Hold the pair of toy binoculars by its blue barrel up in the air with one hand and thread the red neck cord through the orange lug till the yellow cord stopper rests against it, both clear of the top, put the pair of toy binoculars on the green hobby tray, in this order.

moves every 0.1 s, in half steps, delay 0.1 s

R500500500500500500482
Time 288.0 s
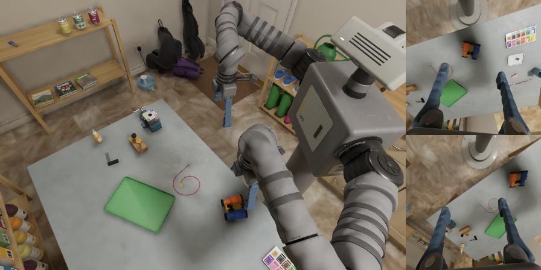C553 R522672411500600500523500403124e530618493 L537683337500600500524500403124e567628260

R495508494500508500500 L500504500500490500500
R486522485500518497460 L500510500500476500500
R473546469500536493460 L500518500500452500500
R459570454500556490460 L501528498500426500500
R450588443500570490461 L501534498500408500500
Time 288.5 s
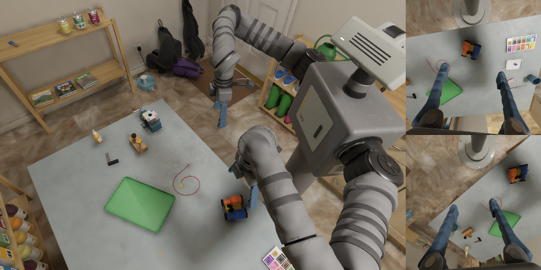C553 R518679406503600500506499400066e527623489 L537685337500600500546500411124e566630260

R443596438500578490500 L501538498500398500500
R441598434497580490500 L503540500500394500500
R441600434495582489500 L503540500500392500500
R439600433494582491500 L504540498500392500500
R439600433493582493500e482598456 L502540497500392500500
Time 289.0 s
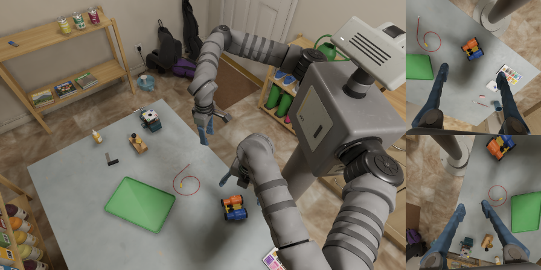C553 R506699393511599495450501413043e520639477 L537693337500600500595500468124e565639259

R438600432490582493500 L502540497500392500500
R438600432489582495500 L501540498500392500500
R438600432489582495500 L503540500500392500500
R438600432488582496500 L503540500499392502500
R438600432487582498500 L501540498499394502500e504554501
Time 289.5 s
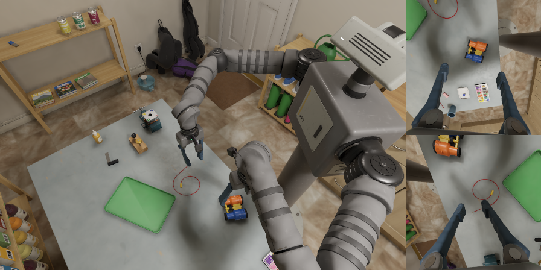C553 R493720379510598483410501456043e518659468 L538702336501600500589500545124e565648259

R438598432487580498500 L501540498499394502500
R444586441488572499500 L501540498502392501500
R454568453490558500500 L504540498500392500500
R470544469493538503500 L504540498500392500500
R483522483 L503540500500392500500
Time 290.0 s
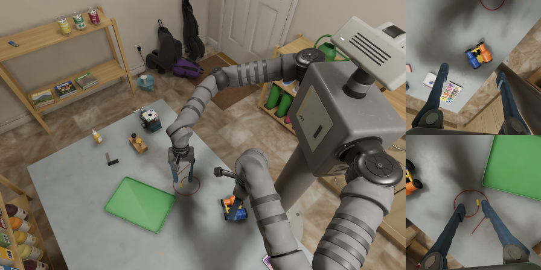C553 R483737368501596473400501502043e521673459 L538710336500600500531500595124e567659259

R492508494498508503500 L501540498500392500500
L501540498499394502500
R500500500 L501540498499394502500
L503540500499394502500
L503540500500392500500e515542503
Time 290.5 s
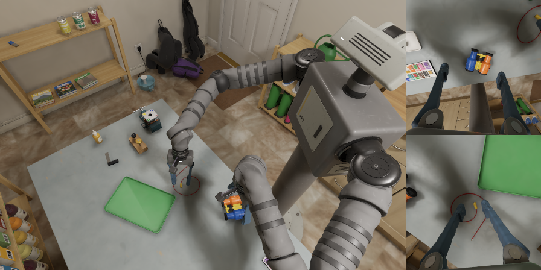C553 R482738367499596473400500505043e521675459 L538719336500600500455500589124e569670260

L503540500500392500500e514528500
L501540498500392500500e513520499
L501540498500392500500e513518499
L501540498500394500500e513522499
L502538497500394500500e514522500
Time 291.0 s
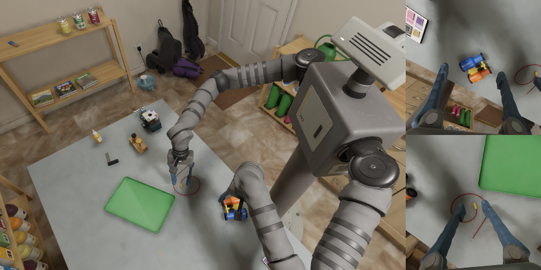C553 R482738367499596472400500505043e521675459 L539727335500600500405500531124e572675260

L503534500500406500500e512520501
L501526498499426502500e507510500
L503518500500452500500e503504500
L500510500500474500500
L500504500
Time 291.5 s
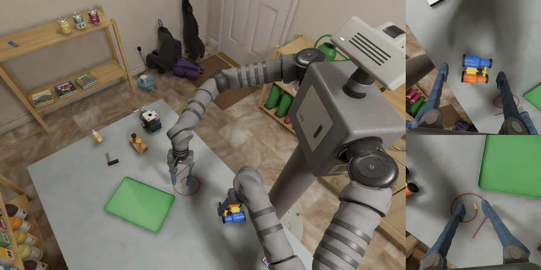C553 R482738367499596472400500505043e521675459 L539732335500600500402500482124e574678260

hold
hold
R500500500500500500493 L500500497
R498504499500496500500 L494504488
R497512498500492500482 L486512478500496500500
R496522495500488500500 L480524466500494500500
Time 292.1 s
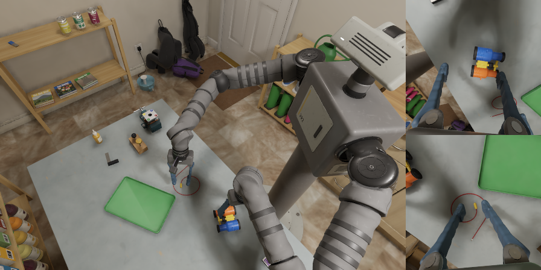C553 R482738367499596472400500504043e521675459 L539733334500600500402500480124e575678259

R497530493500486500479 L478538462500494500500
R499534494500486500500 L483550471
R500534497 L491556484
R498528499 L497550493
R498520499e506518495 L498538499
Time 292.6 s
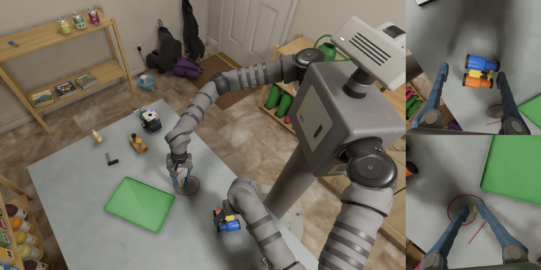C553 R481744366502596473400500496022e522677456 L535742329501600500403501477124e579681258

R500512500 L500524500
hold
hold
hold
hold
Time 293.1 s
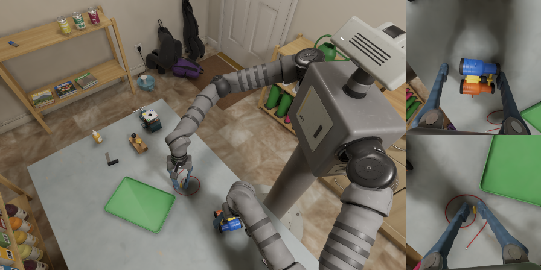C553 R481746366501596472400500496022e522679456 L535746329500600500403500477124e580682258

R500492500 L500488500
R500482500 L500472500
R498468499 L498450499
R500458500 L500436500
R500460500 L498438499
R500468500 L500450500
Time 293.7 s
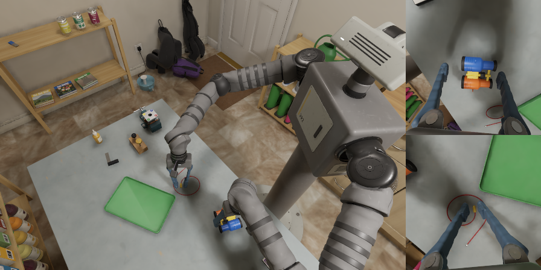C553 R481741366501596472400500496022e521676457 L535738329500600500403500477124e578678257

R500480500 L500470500
hold
hold
hold
hold
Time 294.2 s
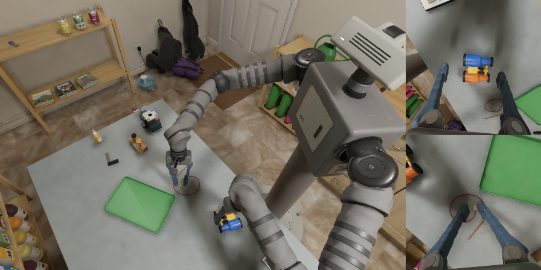C553 R481738366501596473400500496022e521674457 L535732329500600500403500477124e577676257

R500504500 L496506492500494500500
R500512500500498500500 L493516483500490500500
R501522498 L489530478500486500500
R501530498 L489542478500486500500
R501534498 L491550484
R500534500 L495554489500494500500
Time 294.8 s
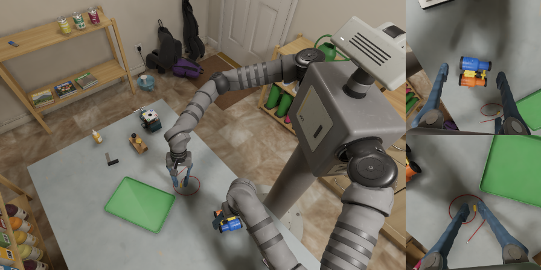C553 R481741366502596473400500495022e521676456 L533738325500600500405500470124e580678256

R500528500 L498546496
R500522500 L500536500
R500514500 L500522500
hold
hold
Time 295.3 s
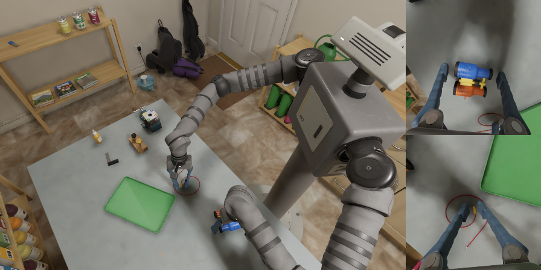C553 R481746366502596473400500495022e522678456 L533746324501600500405501468124e582682257

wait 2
R500502500 L500502500
R500506500 L500504500
R500508500 L500508500
R500510500 L500510500
R500512500 L500512500
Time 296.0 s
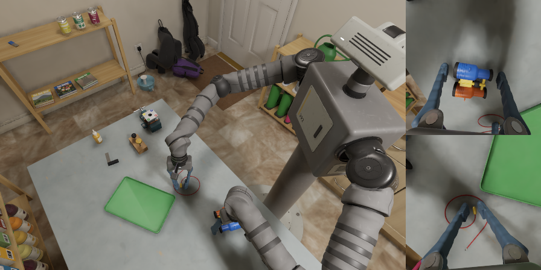C553 R481747366502596473400500495022e522679455 L533747324500600500405500468124e582682257

R500512500 L500512500
R500512500 L502512501
R500500500 L500498500
hold
hold
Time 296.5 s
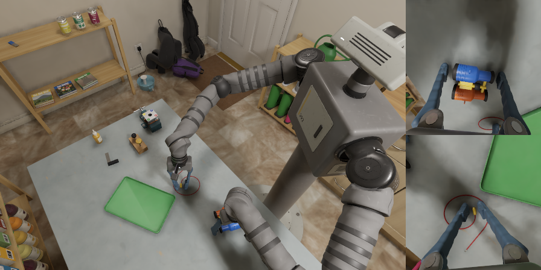C553 R481748366502596473400500495022e522679455 L533748324500600500405500468124e582683257

hold
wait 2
R500504500500500500490 L500500500500500500460
R500508500500500500490 L500500500500500500460
R500508500500500500490 L500500500500500500460
L500500500500500500460
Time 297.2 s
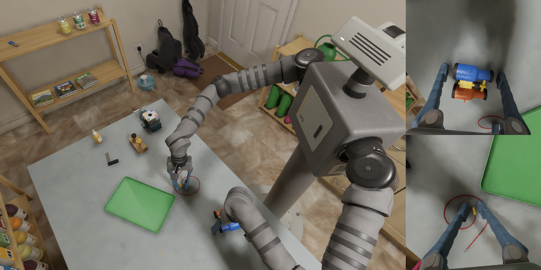C553 R481748366502596473400500495015e522679455 L533748324500600500405500468108e582682257

R500506500500500500496 L500500500500500500460
L500500500500500500490
R500506500500500500496 L500500500500500500490
L500500500500500500490
hold
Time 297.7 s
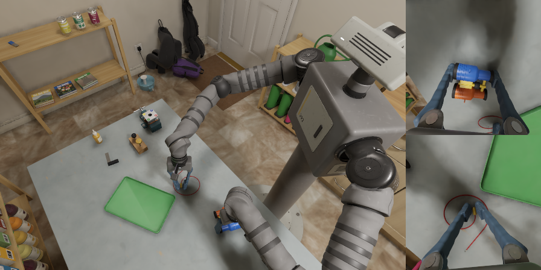C553 R481749366502596473400500495008e522679455 L533748324500600500405500468091e582682257

hold
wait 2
R500490500 L500488500500502500500
R500468500 L500472500500504500500
R500432500497504500500 L497446500499508502500
R499398504494512501500 L494430501500512503500
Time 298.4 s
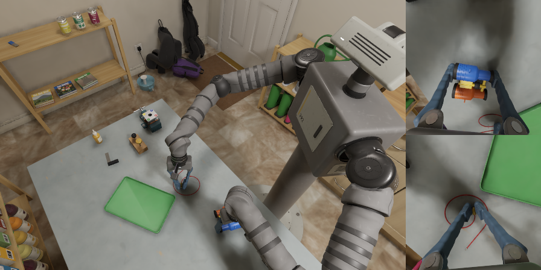C553 R481744366501596472400500495008e522677456 L533744324500600500404500470091e582681257

R499370509487526501500 L473426503499524509500
R499348516482538502500e494460564 L449432506499536516500
R498336520476548503500e500466570 L419444511497552525500
R497332522475554504500 L395452514499562533500
R497330522474558506500 L379458520502564543500
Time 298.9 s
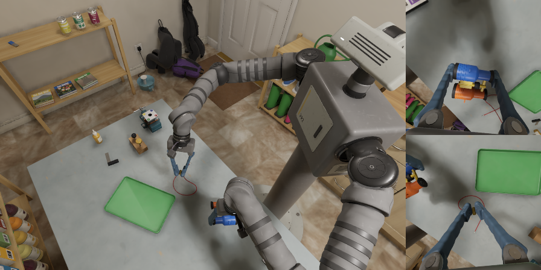C553 R481713369490592461403499522008e521669469 L521730326487599501401487498091e576674257

R497330522474558509500 L371460524506562551500
R496330524476558510500 L366462528511558557500
R496330524476558513500e496444527 L362462533518554561500
R495328521478558514500e494434513 L362464537524550563500
R496328519479558517500e492418501 L363466543530546565500
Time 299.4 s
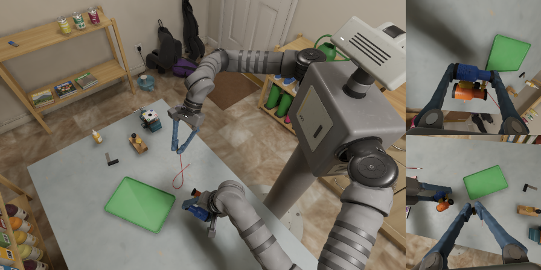C553 R480677374464582455421499561008e520657477 L493722332455587521420451535091e578677257

R495328514480558518500e493382495 L365468547537544565500
R495328507481558521500e500348490 L369470548541542563500
R495336504485556521500e510326485 L377472546544538560500
R496344502488554521500e523322477 L386474545544532555500
R497346505490552522500e540314467 L393476542543528550500
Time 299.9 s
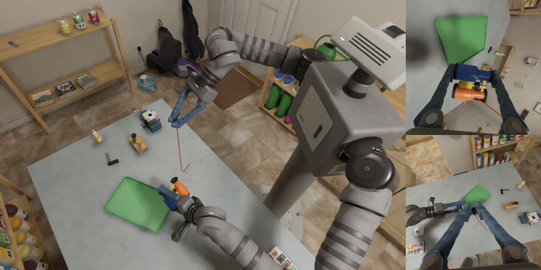C553 R479642375436569466452499588008e521627475 L467716343438552558461415534091e579688262

R497340505490554525500e558310455 L401480541542524544500
R498332506492556526500e573314441 L423482537537518538500
R497328508493558527500e589322425 L454490534528510527500
R500346507496552524500e587354424 L481494531519504518500
R501376506498542520500e577390432 L497498529514502512500
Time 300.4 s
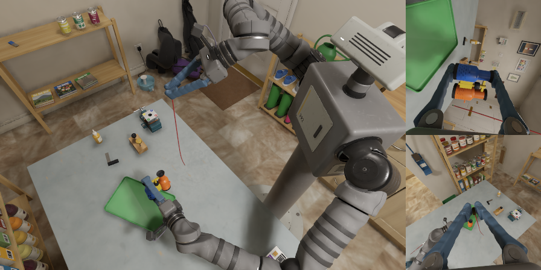C553 R478608376417555493491499600008e535590463 L453713351438521576487402516091e573702277

R499420504498528513500e555432453 L501500530510502507500
R499458502 L504500529510502507500
L504498529508504506500
L504498529508504506500
R500500500 L504498529508504506500
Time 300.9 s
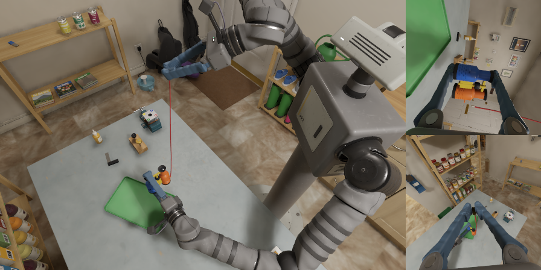C553 R478598377414550503503500600008e542581457 L453713357439512578493401510091e573707283

L507500529510502507500
L507500529510502507500
L504498529510502507500
L504498529508502506500
L504498529508502506500
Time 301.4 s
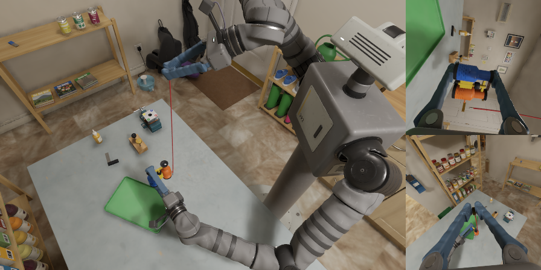C553 R478598377413550503503500600008e542581457 L454713363440505580497400504091e574712289

L504498525508502506500
L503498519
L504500512503502502500
hold
L500500503
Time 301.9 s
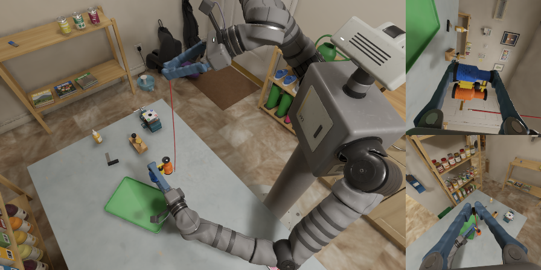C553 R478598377414550503503500600008e542581457 L455712367441500581500400500091e574714292

hold
hold
hold
hold
hold
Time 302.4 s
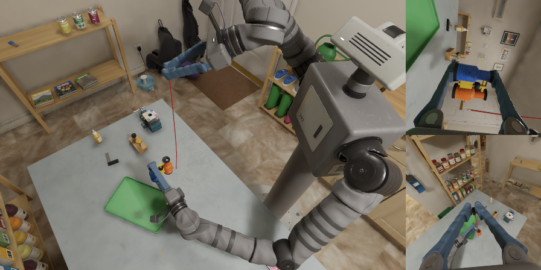C553 R478598377414550503503500600008e542581457 L455712367441500581500400500091e574714292

hold
hold
hold
hold
hold
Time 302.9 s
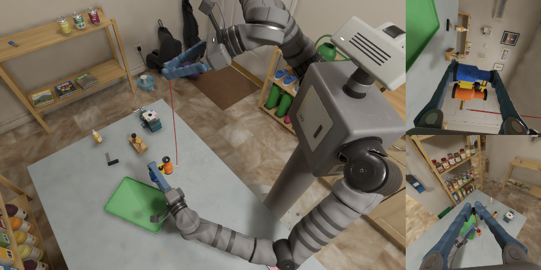C553 R478598377414550503503500600008e542581457 L455712367441500581500400500091e574714292

hold
hold
hold
hold
hold
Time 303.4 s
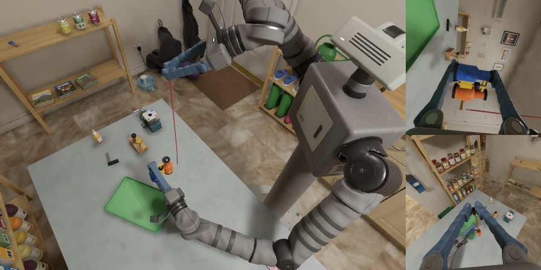C553 R478598377414550503503500600008e542581457 L455712367441500581500400500091e574714292

hold
hold
hold
hold
hold
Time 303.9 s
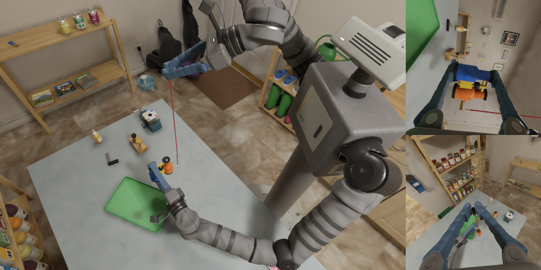C553 R478598377414550503503500600008e542581457 L455712367441500581500400500091e574714292

hold
hold
hold
hold
hold
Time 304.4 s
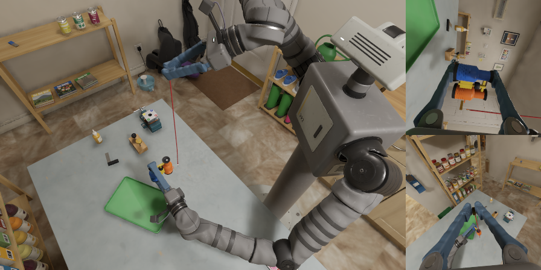C553 R478598377414550503503500600008e542581457 L455712367441500581500400500091e574714292

hold
hold
hold
hold
hold
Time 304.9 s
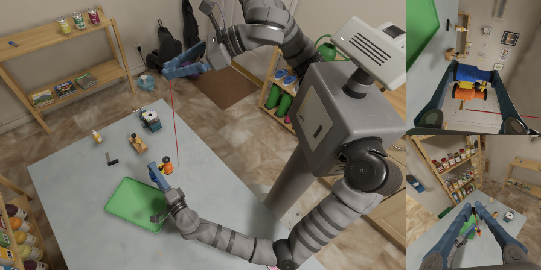C553 R478598377414550503503500600008e542581457 L455712367441500581500400500091e574714292

L504500501
L510500502500500497500
L518500505
L524498507500500497500
L524498507500500497500
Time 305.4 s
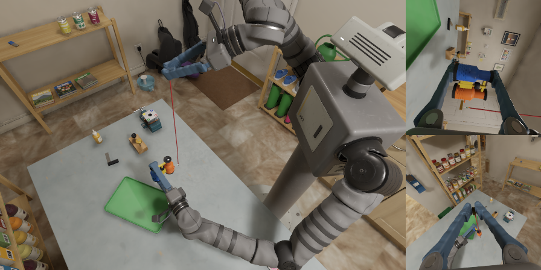C553 R478598377414550503503500600008e542581457 L457712368441501581499400500091e576714291

L521498505
L513500502
hold
hold
hold
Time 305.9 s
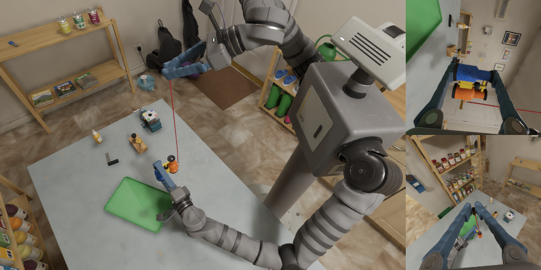C553 R478598377414550503503500600008e542581457 L460712369441502581498400500091e578714289

L500500500
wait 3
L502500501
L502496501
L500494503
L500488503
L500486503
L500484500
